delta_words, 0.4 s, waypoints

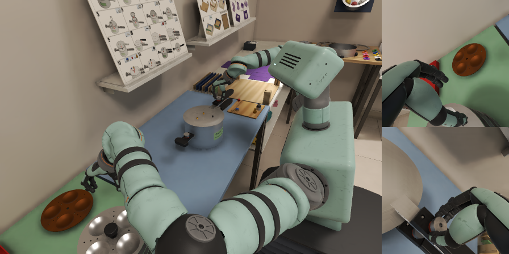R 113 514 1023, 0 100 0, -81 0 59, 21, tips 13 17 105, 21 50 106, 6 52 106. L -261 469 410, 0 100 0, 100 0 -9, 59, tips 12 -4 104, 18 -75 105, 3 -76 105. Base. Camera 685, -3 56 83, 100 5 0

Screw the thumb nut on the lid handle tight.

R right 1 cw 2 close 17t500513498i498496498m499496497 L right 0 open 1t500500500i500500500m500500500 B500500500
